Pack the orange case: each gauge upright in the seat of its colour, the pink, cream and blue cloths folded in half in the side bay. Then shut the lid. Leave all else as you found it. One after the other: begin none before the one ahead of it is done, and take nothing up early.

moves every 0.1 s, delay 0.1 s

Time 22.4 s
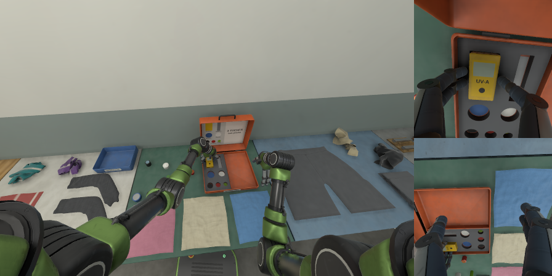C548 R573678346500600500517500401126t500425646i512574647m488574647e558657252 L503713386499600507599500511054t500535645i512465647m488464646e461638299

L497476489498500500500
L494477482496499500500t500502500
L489480475495499499500
L485486471495498499500
L479491471496498499500m500500501
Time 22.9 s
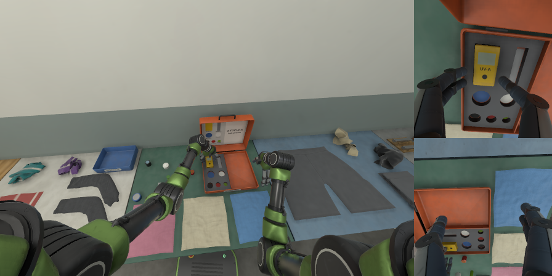C548 R573678346500600500517500401126t500425646i512574647m488574647e558657252 L501704381500600503599500511055t500537645i512465647m488464646e459643293

L474496473497498500500
L470498477498497500500
L467500481499497500500
L465500483500496500500
L464501485500496500500
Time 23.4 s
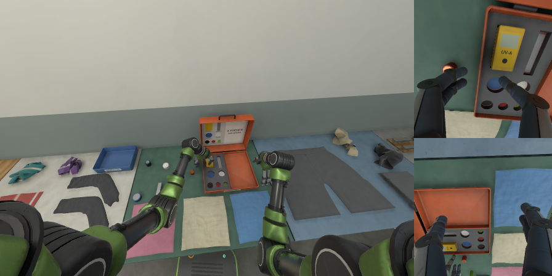C548 R573678346500600500517500401126t500425646i512574647m488574647e558657252 L492703372500600500599500515056t500537645i512465647m488464647e454648285

L463501487500496500500
L464503488
L467509491500497500500
L473516493
L481523496
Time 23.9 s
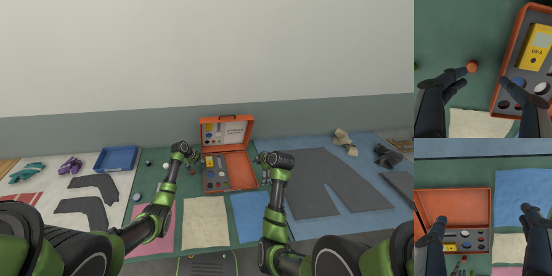C548 R573678346500600500517500401126t500425646i512574647m488574647e558657252 L477705367501600500598499520056t500537645i512465647m488464647e448652277

L489525497500499501500
L494524498
L497522498
L499517499
L500513499
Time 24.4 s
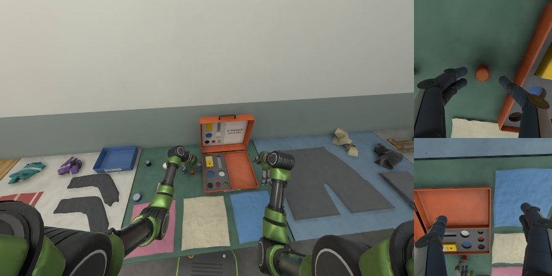C548 R573678346500600500517500401126t500425646i512574647m488574647e558657252 L473714366500600500598500521056t500537645i512465647m488464647e448652277

hold
hold
hold
hold
Lt500496501i500504500m500505500
Lt500488501i500512500m500512500
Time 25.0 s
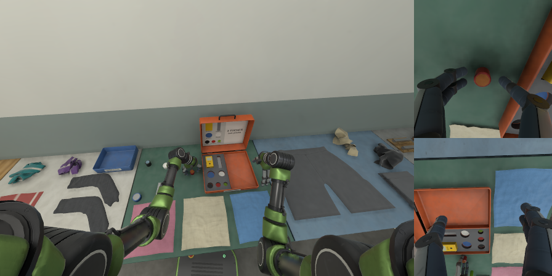C548 R573678346500600500517500401126t500425646i512574647m488574647e558657252 L473717366500600500598500521055t500537645i512465647m488464647e448652277

Li500512500m500512500
Lt500488500i500512500m500513500
Lt500491500i500508500
Lt500495499i500503499m500504499
Lt500496500i500503500m500504500
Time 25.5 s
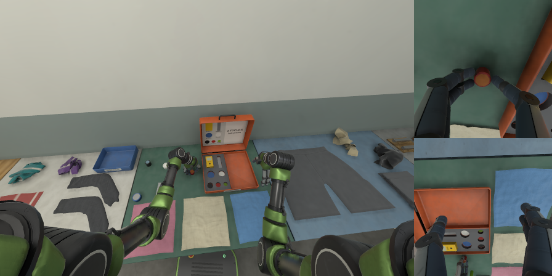C548 R573678346500600500517500401126t500425646i512574647m488574647e558657252 L473717366500600500598500521025t500522646i512479647m488479647e448652277

Lt500497499m500503499
Lt500493498i500506499m500506499
Lt500489496i500509497m500508497
Lt500489496i500509497m500509497
Lt500489496i500510497
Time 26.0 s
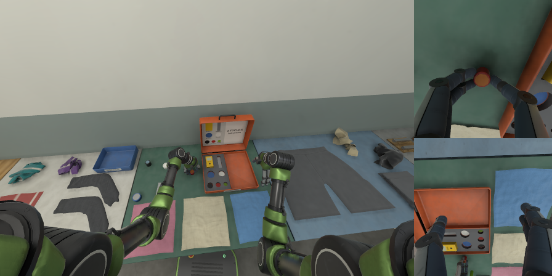C548 R573678346500600500517500401126t500425646i512574647m488574647e558657252 L473717366500600500598500521021t500519645i512480647m488481647e448652277

hold
hold
L500495499
L500489499
L502482498
L505477496
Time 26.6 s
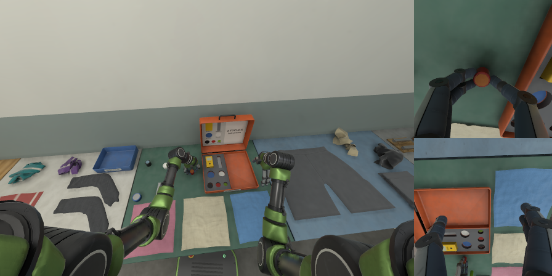C548 R573678346500600500517500401126t500425646i512574647m488574647e558657252 L473715366500600500598500521021t500519645i512480647m488481647e448652277

L514474492
L522474488
L530477484
L535482481
L537487480
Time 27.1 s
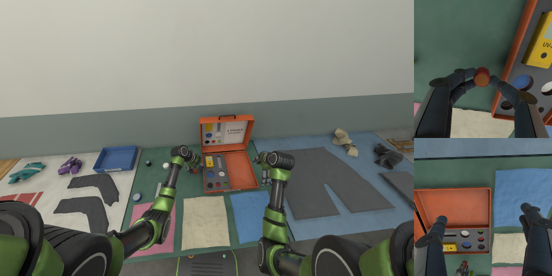C548 R573678346500600500517500401126t500425646i512574647m488574647e558657252 L480706363500600500598500521021t500519645i512480647m488481647e449653274

L538491479
L539494479
L539497478
L539499478
L539501478500500499500
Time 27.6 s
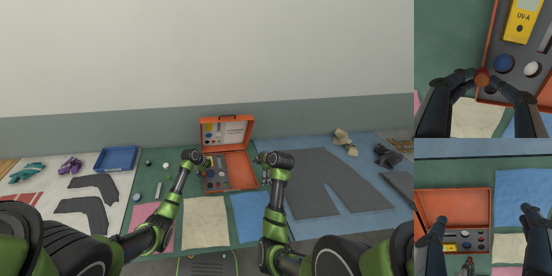C548 R573678346500600500517500401126t500425646i512574647m488574647e558657252 L495703355499600500598501521021t500519645i512480647m488481647e452654269

L539502479
L539503479
L536505480
L532508482
L524511486
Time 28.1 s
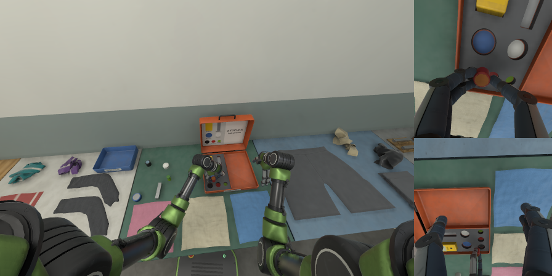C548 R573678346500600500517500401126t500425646i512574647m488574647e558657252 L512705347500600500598500521021t500519645i512480647m488481647e456655266

L518513489
L512513493
L508511494
hold
L502503498
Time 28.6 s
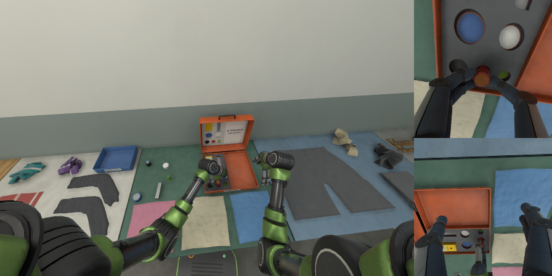C548 R573678346500600500517500401126t500425646i512574647m488574647e558657252 L517710344500600500598500521021t500519645i512480647m488481647e457655265

hold
hold
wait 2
L499501499
L499503499
L499505499
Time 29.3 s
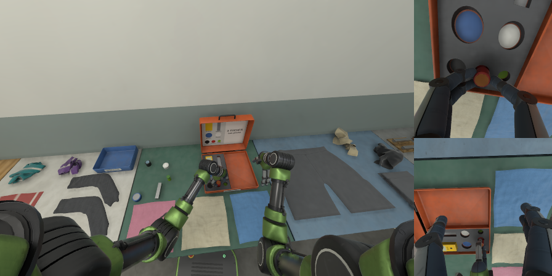C548 R573678346500600500517500401126t500425646i512574647m488574647e558657252 L517711344500600500598500521021t500519645i512480647m488481647e457655265

L499506499
L499506499
L500506499
L500505499
L500503499
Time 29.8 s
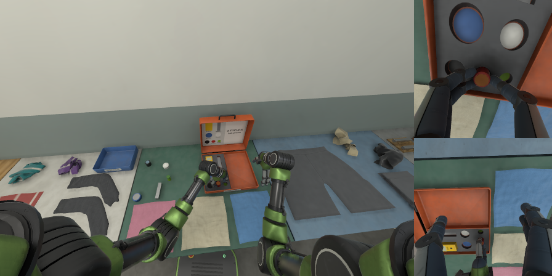C548 R573678346500600500517500401126t500425646i512574647m488574647e558657252 L517713344500600500598500521021t500519645i512480647m488481647e457655265

hold
hold
L499500499
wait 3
Lt500493498i500508497m500507498
Lt500498499i500503499m500502499
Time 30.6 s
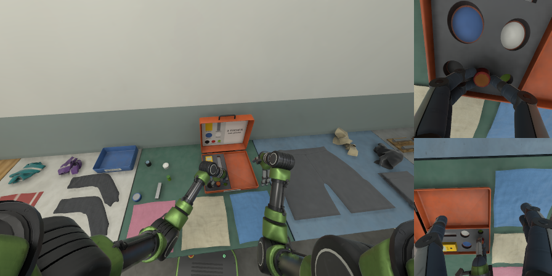C548 R573678346500600500517500401126t500425646i512574647m488574647e558657252 L517714344500600500598500521021t500519645i512480647m488481647e457655265

Lt500501500i500499500m500499500
Lt500502500i500498500m500498500
Lt500503500i500496500m500496500
Lt500504500i500496500m500496500
Lt500504500m500496500
